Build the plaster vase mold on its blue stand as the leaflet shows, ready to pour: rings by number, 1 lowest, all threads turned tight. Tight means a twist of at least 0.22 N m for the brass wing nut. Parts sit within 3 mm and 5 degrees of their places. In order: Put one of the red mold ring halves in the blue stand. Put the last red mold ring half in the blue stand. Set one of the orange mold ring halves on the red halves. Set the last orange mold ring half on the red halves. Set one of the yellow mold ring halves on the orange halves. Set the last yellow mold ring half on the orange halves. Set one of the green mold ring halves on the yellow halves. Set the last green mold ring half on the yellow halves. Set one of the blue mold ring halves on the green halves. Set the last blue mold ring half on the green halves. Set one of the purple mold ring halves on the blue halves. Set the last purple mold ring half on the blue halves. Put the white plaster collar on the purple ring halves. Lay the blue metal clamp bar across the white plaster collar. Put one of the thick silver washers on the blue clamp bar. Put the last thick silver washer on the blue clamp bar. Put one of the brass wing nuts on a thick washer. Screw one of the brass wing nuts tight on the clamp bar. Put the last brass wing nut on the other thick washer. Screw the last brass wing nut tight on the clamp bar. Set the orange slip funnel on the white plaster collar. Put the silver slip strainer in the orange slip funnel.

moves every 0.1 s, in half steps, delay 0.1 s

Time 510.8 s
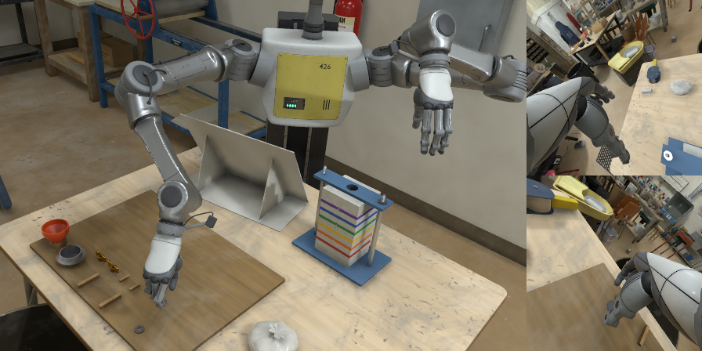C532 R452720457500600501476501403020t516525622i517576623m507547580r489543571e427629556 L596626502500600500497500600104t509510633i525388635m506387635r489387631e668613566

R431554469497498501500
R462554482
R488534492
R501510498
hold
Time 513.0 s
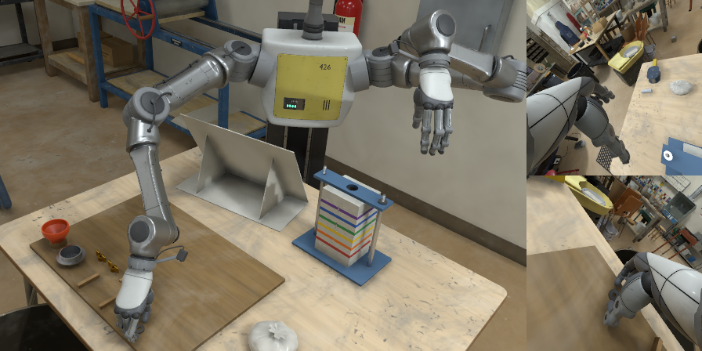C532 R442738452500600500477500403020t516525622i517576623m507547580r489543571e430643554 L596626502500600500497500600104t509510633i525388635m506387635r489387631e667613566

Rt501505500i500495500
hold
Rt501505500i501496500
Rt501504500i501495500
Rt501504500
Rt501504500i500496500
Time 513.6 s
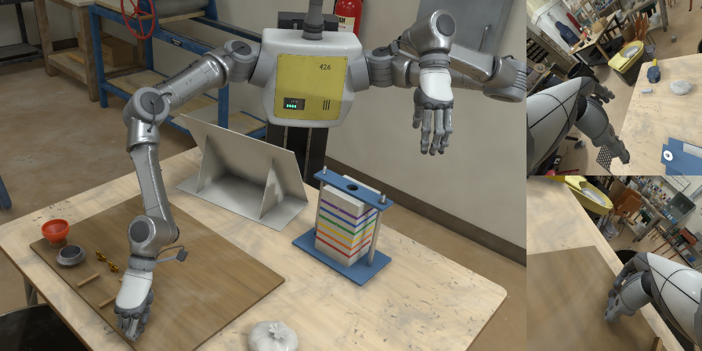C532 R442738452500600500477500403010t517532622i518570623m507547580r489543571e430643554 L596626502500600500497500600104t509510633i525388635m506387635r489387631e667613566

Rt501504500i500496500
Rt501504500i500496500
Rt500503499i500498499
R501500503t500508497i501492496m500500497r500501497
Rt501513495i502487494r500500497
Rt501515494i502487494m500500496r500500497
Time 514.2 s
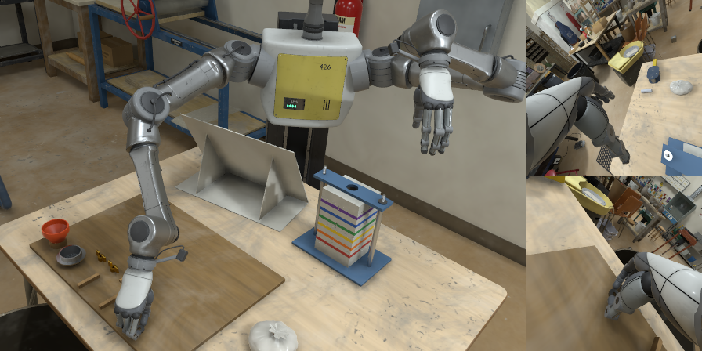C532 R442738452500600500477500403006t517534622i518567623m507547578r489544570e431643554 L596626502500600500497500600104t509510633i525388635m506387635r489387631e667613566

Rt501515494m500500497r500500497
Rt501515494m500500497r500500497
Rt501515494m500500497r500500497
Rt501515494m500500497r500501497
R501494503t501515494m500500497r500501497
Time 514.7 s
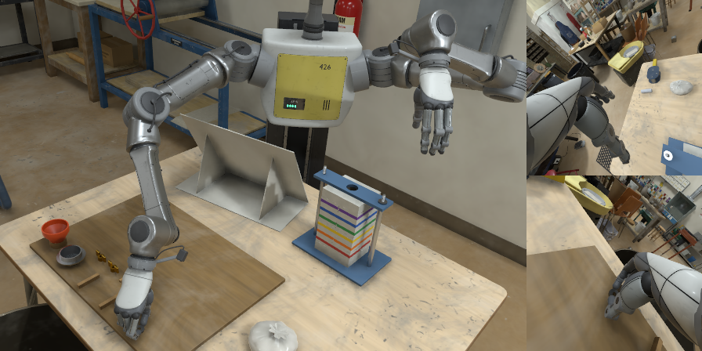C532 R442738452500600500477500403006t517535622i518567623m507547573r489544565e431644554 L596626502500600500497500600104t509510633i525388635m506387635r489387631e667613566

R500466504t501515494m500500497r500501497
R498432504498496499500t501515494m500500497e488450506
R493402510498486499500t501515494m500501498r500501498
R488386516500474500500t501515495m500501498
R484380519502466501500t501515495m500501499r500502499
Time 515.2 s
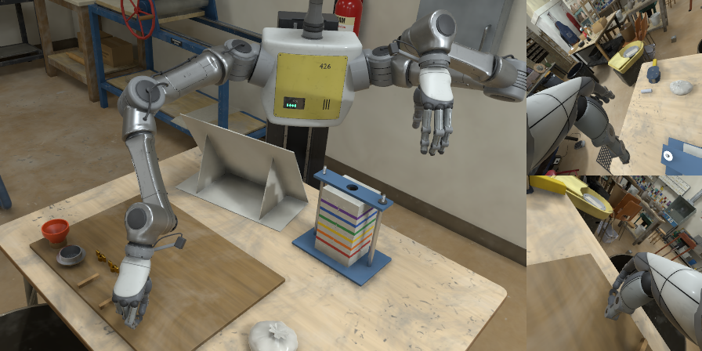C532 R441723453500600499483499401006t517535622i518567623m507548569r489545561e425630558 L596626502500600500497500600104t509510633i525388635m506387635r489387631e668613566

R482380520503460499500t501515495m500501499
R475384526503456499500t501515494
R468390534500454500500t501515494i503486494
R455408547500454500500t501515494
R441434558503452499500t501515495
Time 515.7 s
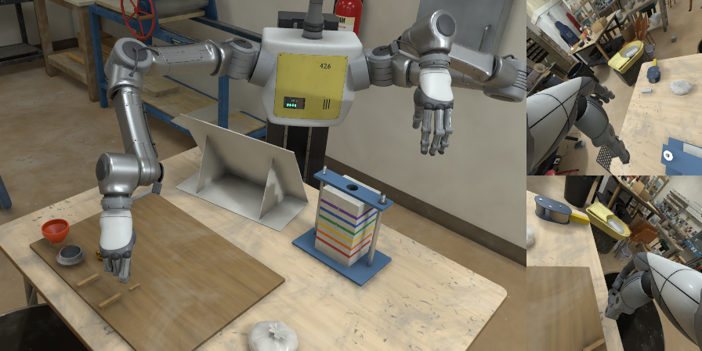C532 R434694460499600499520499402006t517535622i519567624m507549568r489547560e415613569 L596626502500600500497500600104t509510633i525388635m506387635r489387631e668613566

R436486565503450499500t501514494
R440534560501452498500t501514494
R458580542503454499500t501514494
R479606521503456499500t501514495e516586466
R496618509503462499500t501514495e529594452
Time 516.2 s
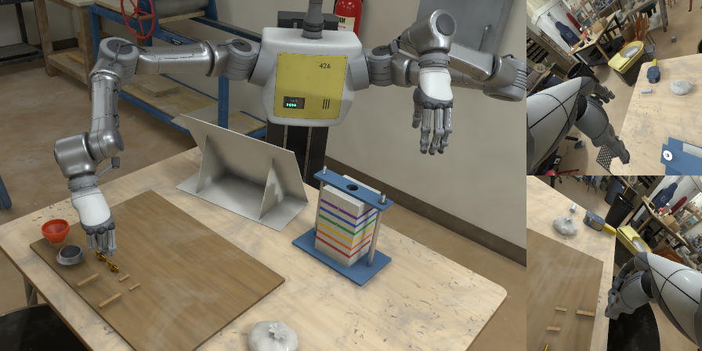C532 R420700473499600499559500419006t517536622i520567624m507549568r489547560e409626574 L596625502500600500497500600104t509510633i525388635m506387635r489387631e668613566

R501612503501468498500t501514495e540590453
R503592504500480500500t501514495
R502568505500490500500t501514495
R502536505t501514495
R501512503t501514495
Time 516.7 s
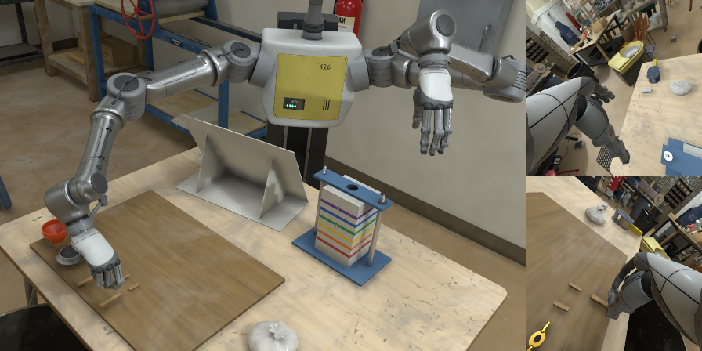C532 R419725473501600500574500433006t517536622i520567624m507549568r489547560e416642567 L596626502500600500497500600104t509510633i525388635m506387635r489387631e667613566

R502498501499500502500t501514495
Rt501514495
R503498504
R503506504
R503516504
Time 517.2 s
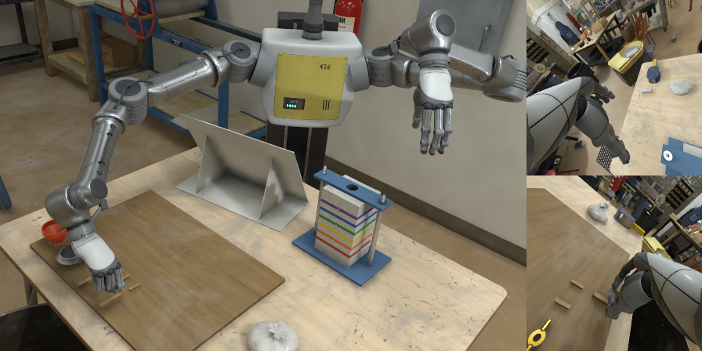C532 R419726473500600500574500433006t517536622i520567624m507549568r489547560e416643566 L596626502500600500497500600104t509510633i525388635m506387635r489387631e667613566

R504526502
R501530503
R501526503
R503518504
R503508504
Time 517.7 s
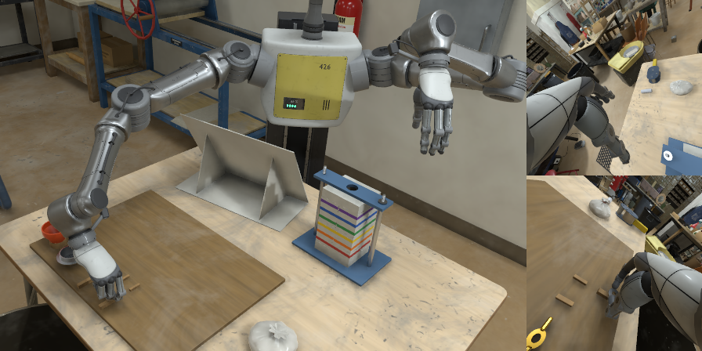C532 R419733473500600500574500433006t517536622i520567624m507549568r489547560e419648565 L596626502500600500497500600104t509510633i525388635m506387635r489387631e667613566

hold
hold
Rt501507498i500492497
R501496503t500500499i500499500
Rt500499500i500501500
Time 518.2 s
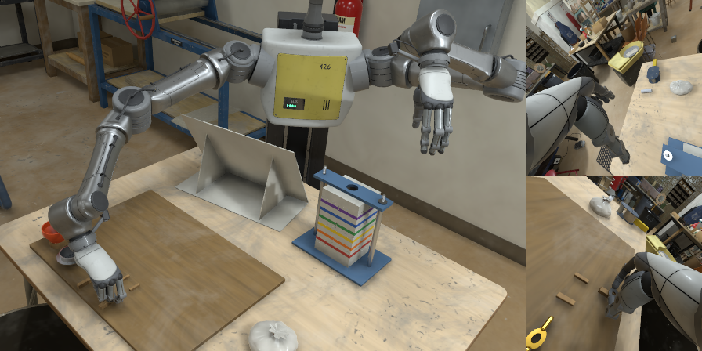C532 R419734473500600500574500433006t517536623i519567624m507549568r489547560e419648565 L596626502500600500497500600104t509510633i525388635m506387635r489387631e667613566

hold
Rt500499500i500502500
Rt499496500i499504500m500499504r500498503
Rt499493500i499506500m500499506r500499505
Rt498491500i498508499m500500506r500499506
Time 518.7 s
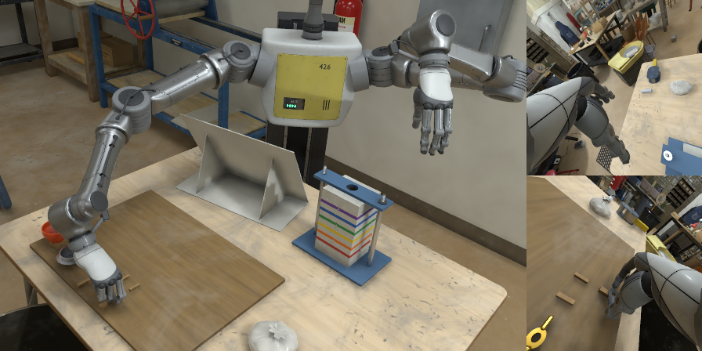C532 R419734473500600500574500433010t517533622i519570624m507548570r489546562e419648565 L596626502500600500497500600104t509510633i525388635m506387635r489387631e667613566

R503496504m500500507r500499506
Ri499503500m500500506r500499505
Rm500499505r500498504
R503496504
hold
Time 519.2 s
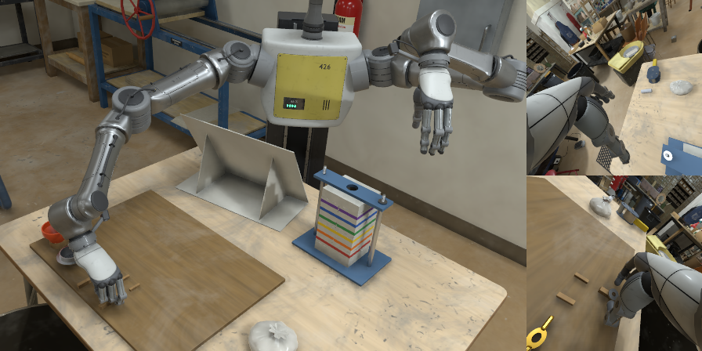C532 R419734473500600500574500433021t515525622i517577624m507547580r489543571e418648565 L596626502500600500497500600104t509510633i525388635m506387635r489387631e667613566

hold
R503484504
R503474504
R501476503
hold
hold
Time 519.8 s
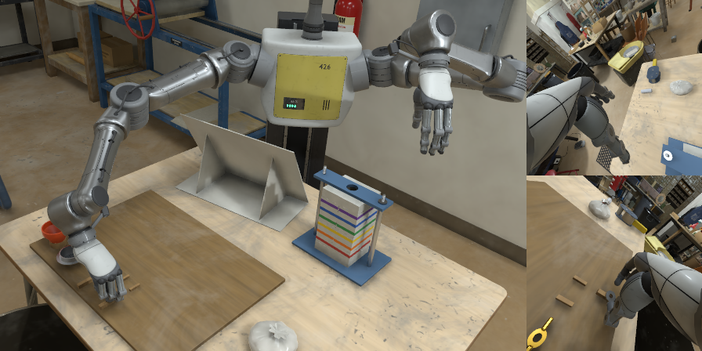C532 R419731473500600500574500433021t515525622i517577624m507547580r489543571e417646566 L596626502500600500497500600104t509510633i525388635m506387635r489387631e668613566

R503498504
hold
hold
hold
Rt499497503i500504504m500500505
